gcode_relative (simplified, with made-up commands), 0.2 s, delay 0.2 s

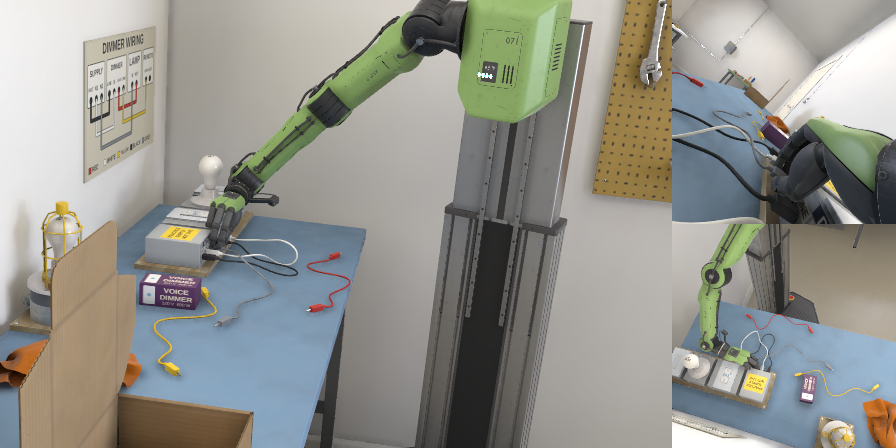R 219 -568 46, 55 2 -83, 81 24 54, 12, tips 18 33 124, 23 59 126, 8 60 126, -10 43 56. Base. Camera 1815 455 701, -87 -40 -30, -44 89 9

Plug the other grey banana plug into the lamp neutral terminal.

G91 G1 X-1.4 Y4.0 Z10.0 A1.0 B-0.3 C1.8 S15.4
M100 (thumb) -1.1 0.6 0.0
M100 (index) 0.1 1.5 -0.1
M100 (middle) -1.1 1.8 0.0
M100 (ring) 0.0 -1.5 5.0
